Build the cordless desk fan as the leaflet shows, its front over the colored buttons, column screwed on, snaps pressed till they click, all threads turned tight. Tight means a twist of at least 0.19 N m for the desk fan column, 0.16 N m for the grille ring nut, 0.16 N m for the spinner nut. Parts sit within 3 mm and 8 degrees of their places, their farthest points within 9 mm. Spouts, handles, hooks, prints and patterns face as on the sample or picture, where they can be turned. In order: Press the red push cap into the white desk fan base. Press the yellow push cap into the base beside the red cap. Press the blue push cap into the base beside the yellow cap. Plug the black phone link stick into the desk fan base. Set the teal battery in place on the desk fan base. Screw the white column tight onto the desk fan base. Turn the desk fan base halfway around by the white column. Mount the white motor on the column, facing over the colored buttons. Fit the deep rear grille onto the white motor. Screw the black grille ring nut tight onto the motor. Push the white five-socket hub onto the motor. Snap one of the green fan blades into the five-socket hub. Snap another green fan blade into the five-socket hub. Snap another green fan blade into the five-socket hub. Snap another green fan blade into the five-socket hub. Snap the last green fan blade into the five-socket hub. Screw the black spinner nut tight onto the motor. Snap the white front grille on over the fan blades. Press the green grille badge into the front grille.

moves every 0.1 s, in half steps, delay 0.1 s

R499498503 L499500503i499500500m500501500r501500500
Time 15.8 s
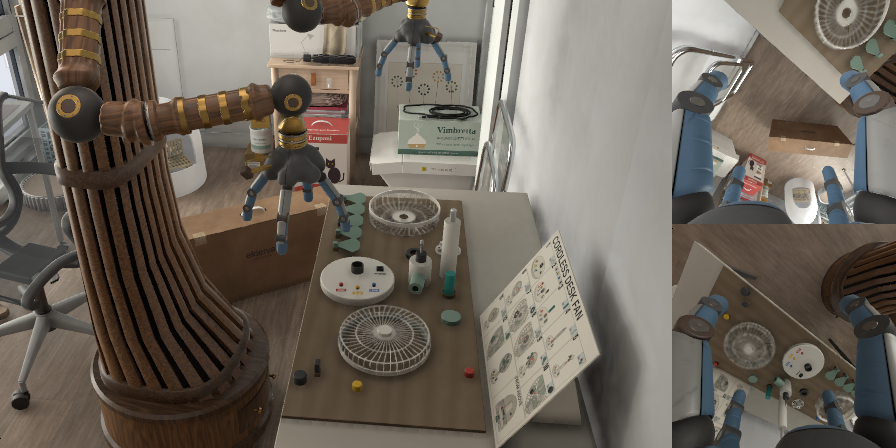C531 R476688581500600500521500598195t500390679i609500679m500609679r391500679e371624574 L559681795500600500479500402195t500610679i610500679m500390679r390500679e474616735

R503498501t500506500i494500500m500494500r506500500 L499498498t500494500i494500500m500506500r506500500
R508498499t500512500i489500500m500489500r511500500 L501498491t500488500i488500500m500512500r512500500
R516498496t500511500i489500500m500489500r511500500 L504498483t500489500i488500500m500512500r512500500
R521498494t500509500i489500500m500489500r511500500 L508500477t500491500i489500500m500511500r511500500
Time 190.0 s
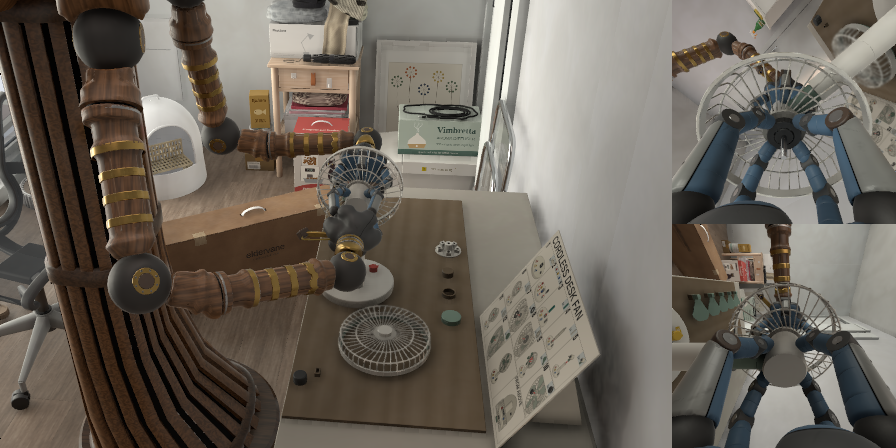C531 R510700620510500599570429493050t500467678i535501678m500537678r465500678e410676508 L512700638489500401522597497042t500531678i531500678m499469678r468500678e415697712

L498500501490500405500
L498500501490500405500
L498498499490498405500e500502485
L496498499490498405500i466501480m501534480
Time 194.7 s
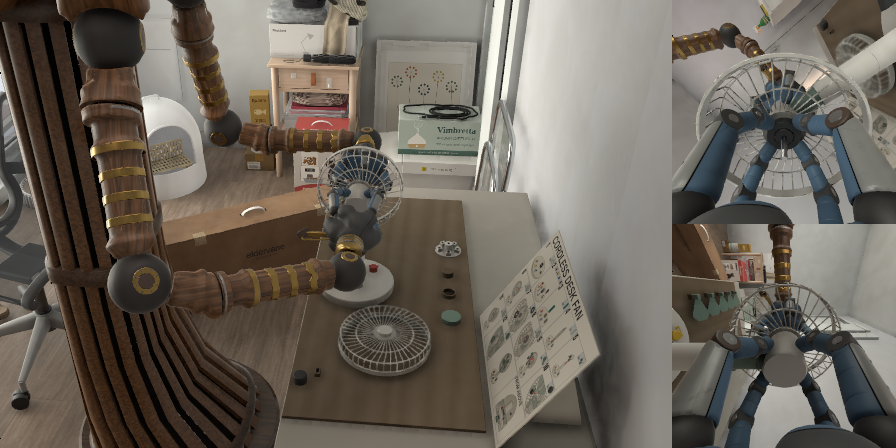C531 R510700620510500599570429493050t500467678i535501678m500537678r465500678e410676508 L512700638489499401499600500043t500530678i530499678m498468678r468502678e416695720

L498498501493500438500e501504487
L498498501493500438500i467503481m504536479r533496481
L498498501493500438500
L498498501492498442500
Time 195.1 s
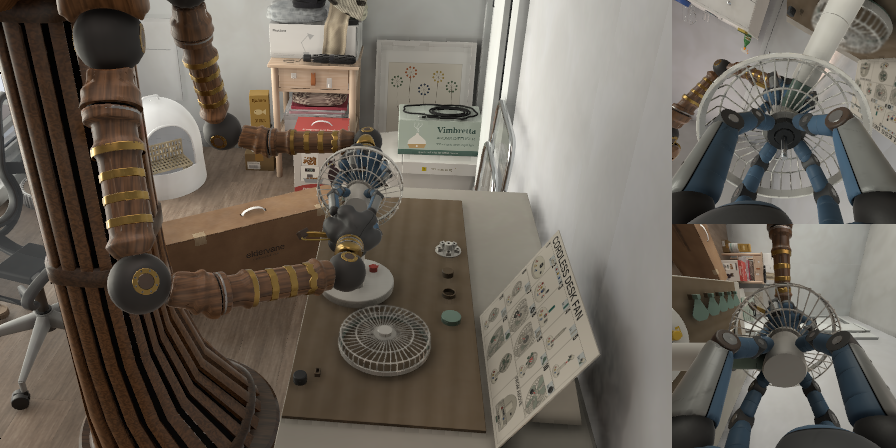C531 R510700620510500599570429493050t500467678i535501678m500536677r465500678e410676508 L512700638488500401544590495042t500530678i530498678m496469678r468503678e416696717

L498498501494498462500i468505481m507536479r534494481
L498498501498500486500
Li468507481m508536479r534493480
hold
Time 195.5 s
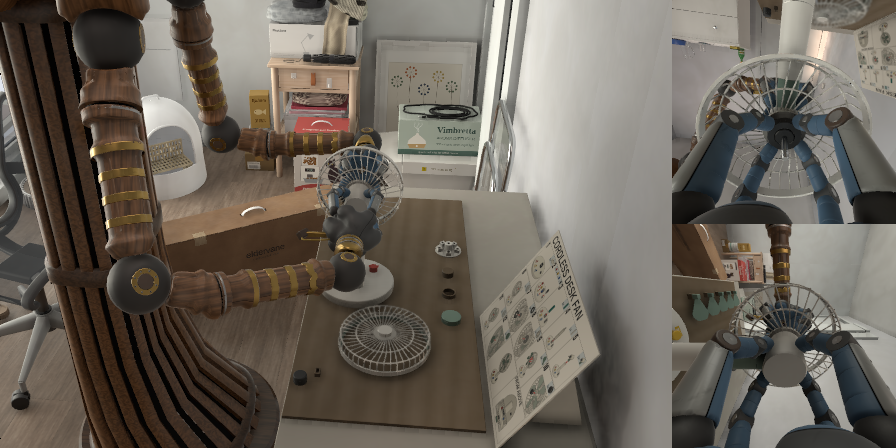C531 R510700620510500599570429493050t500467678i535501678m500536677r465500678e410676508 L512700638489500401562578493042t500530678i530498678m496469678r468503678e416696715

hold
Lt499476487m509536479r534492480
L498498501498500486500e501498504
L498498501497500466500
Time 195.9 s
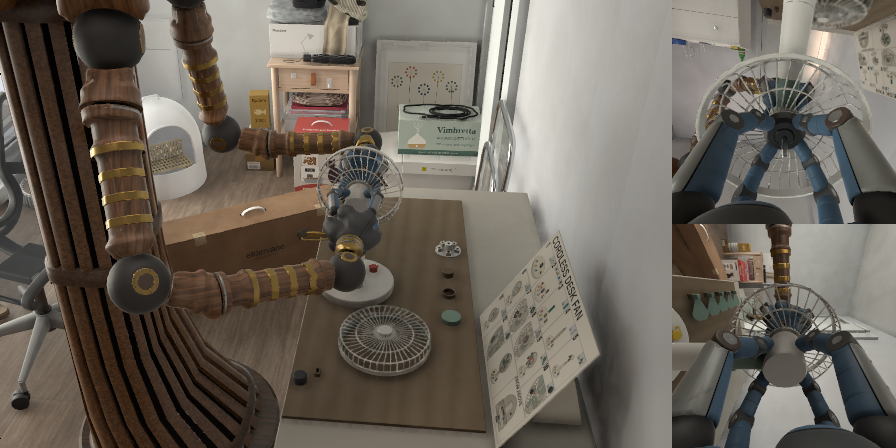C531 R510700620510500599570429493050t500467678i535501678m500536677r465500678e410676508 L512700638489500401564577492042t500530678i530498678m497468678r468502678e416696716

L498498501496500464500
Lt499476487i468510481m511536479r533489481
L498498501t499476487i468513481m513536479r533487481
Rm498462478r540497476 L498498501498498494500
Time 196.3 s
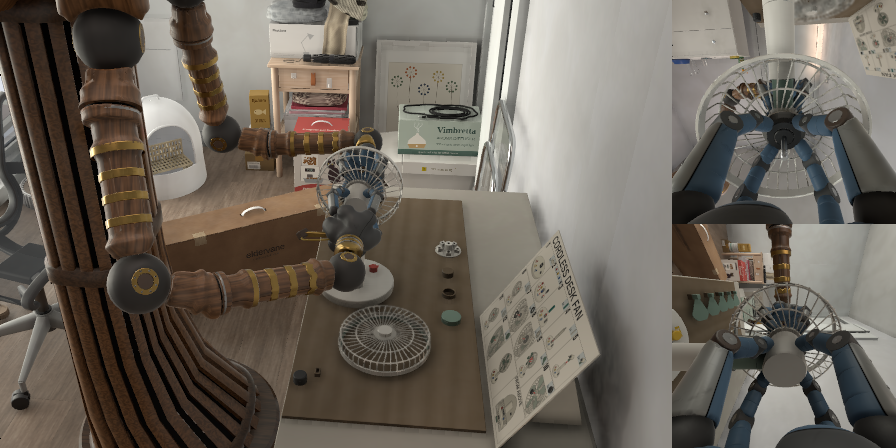C531 R510700620510500599570428493050t500467678i535500678m500536677r465501678e410676508 L512700638488500401573567491041t500530678i530495678m495469678r469504678e416696715

Lt499477487i467514480m514536478r532486480
Lt499477487i467515480m515536478r532485480
hold
Lt499488495i482505492m505520491r518495492
L499498502t500499500i499500500m500501500r500501500
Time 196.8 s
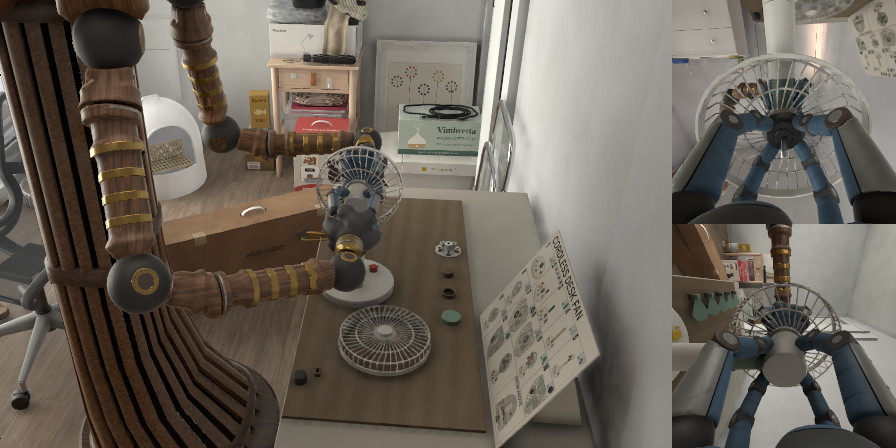C531 R510700620510500599569428493050t500467678i535500678m500536677r465501678e410676508 L512700638489499401573567491041t500530678i530496678m495469678r469503678e416696715

L499498504t500501500i501500500m500499500r499501500
Lt500501500i502501500m501498500r499500500
L497498505t500501499i502501499m501498499r499499499
L497498511t500502499i502501499m501498499r498499499
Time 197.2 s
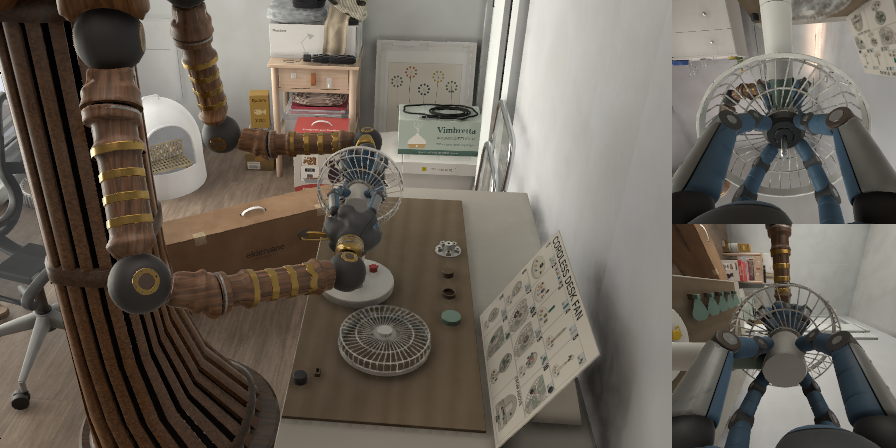C531 R510700620510500599570429493050t500467678i535501678m499536677r465500678e410676508 L512700639489499401575566491046t500533679i533495678m494467679r466505678e416696715

L499498527t500507499i508502500m502493500r493498500
L503500547t500508500i507503501m504494501r493497501
L505500569502500499500t500506501i506504501m504495501r495497501e511488547
L508500589506500498500e515482567
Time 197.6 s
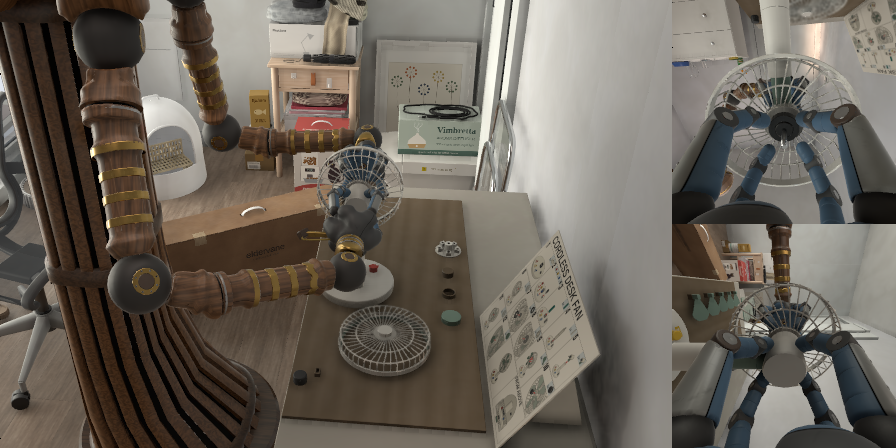C531 R510700620510500599570429493050t500467678i535501678m499536677r465500678e410676508 L513700648489500401575565492060t500540678i539498678m498461679r460502678e417695720

L523506595516500498500m502499500e530472585
L544514583534502495500r499499500e551458600
L567524562548502495500e575442604
L587532542556500493500e591434593
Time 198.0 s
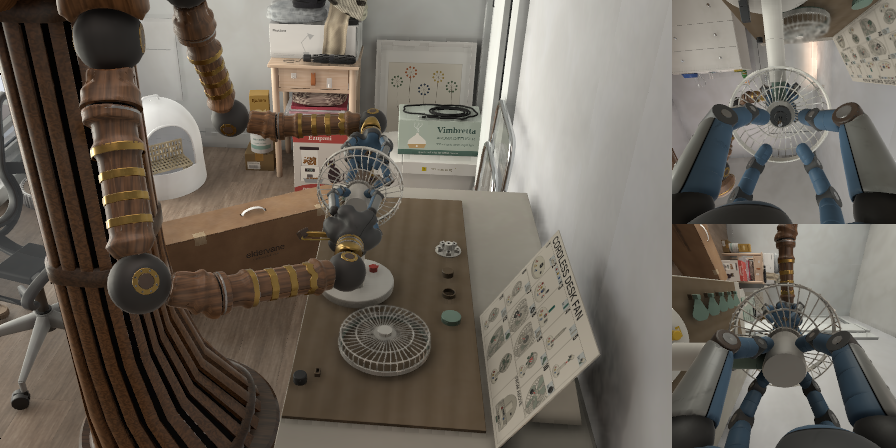C531 R510700620510500599570429493050t500467678i535501678m499536677r465500678e410676508 L521703665488518402577564503062t500541679i540499679m500460679r460500678e427686740

L597538527560498491500e603428577
L602542515564498490500e614424557
L604548508566498490500e620420535
L602550500566498490500e624420513
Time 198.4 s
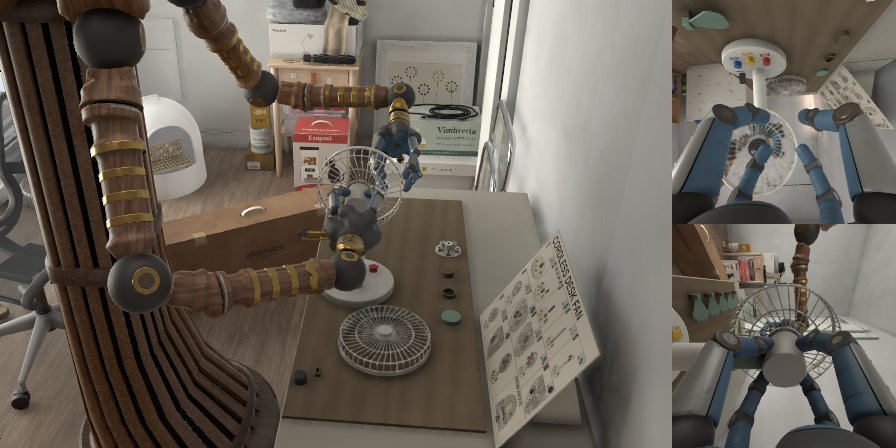C531 R510700620510500599570429493050t500467678i535501678m499536677r465500678e410676508 L546715672490564424581550531062t500541679i540500679m500460679r459500678e452669753

L596554494568498489500
L590558489568498489500
L584562487566498490500
L571568486562498491500
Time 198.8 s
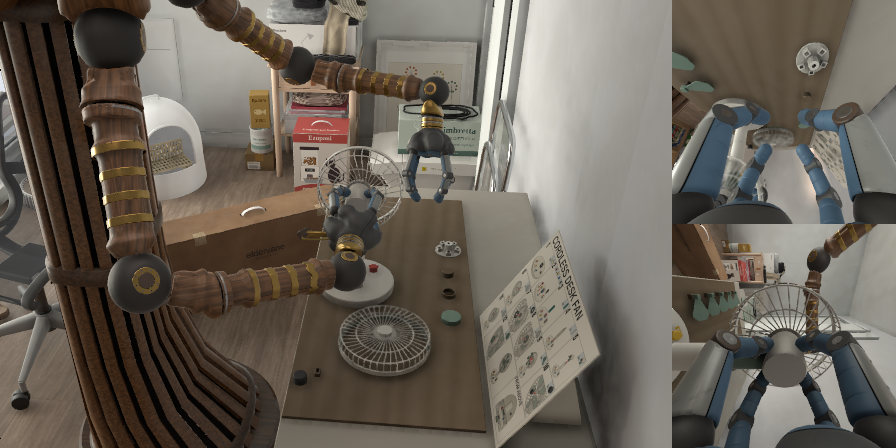C531 R510700620510500599570429493050t500467678i535501678m499536677r465500678e410676507 L564726671494590457583529547062t500541679i540500679m500460679r459500678e478654747

L559572488557500490500
L539576491549500490500e569472412
L521578494540500493500e546488419
L506560498524498495500e522502444
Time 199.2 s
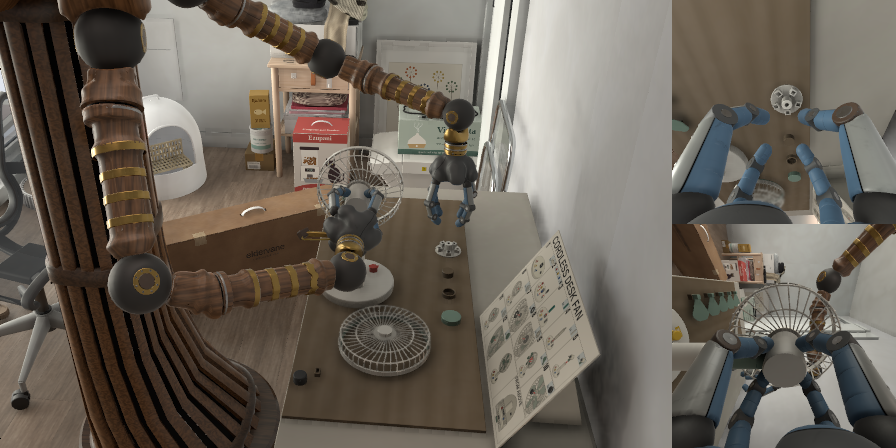C531 R510700620510500599570429493050t500467678i535501678m499536677r465500678e410676508 L577744670498600496584503554062t500541679i540500679m500460679r459500678e493647729

L497536503e505508474
L493516506
hold
hold
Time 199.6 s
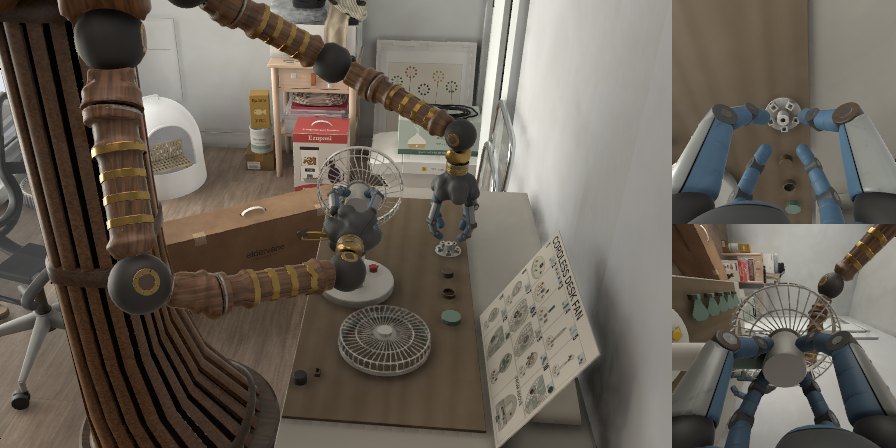C531 R510700620510500599570429493050t500467678i535501678m499536677r465500678e410676507 L577749670500600500584500554062t500541679i540500679m500460679r459500678e494648726

hold
hold
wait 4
Lt500495500i496500500m500505500r504500500
Lt500489500i490500500m500510500r510500500
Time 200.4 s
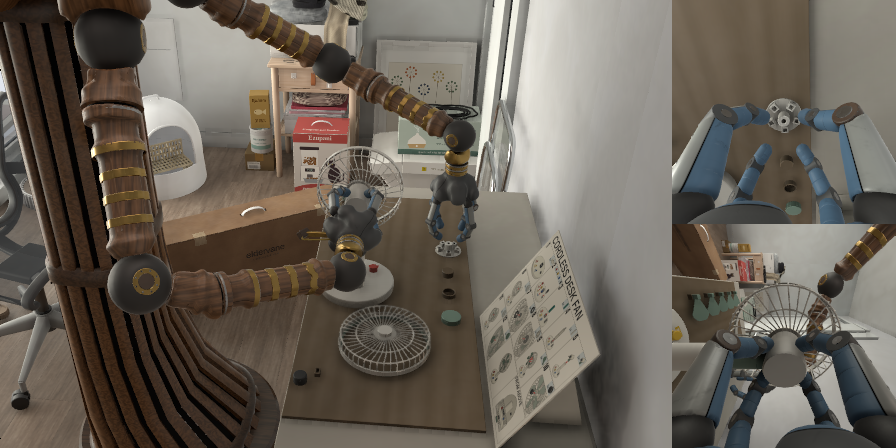C531 R510700620510500599570429493050t500467678i535501678m499536677r465500678e410676507 L577749670500600500584500554060t500540679i540500679m500460679r460500678e494648726

Lt500488500i489500500m500512500r511500500
Lt500495500i490500500m500507500r511500500
Lt500495500i495500500m500505500r505500500
Lt500499500i499500500m500501500r501500500
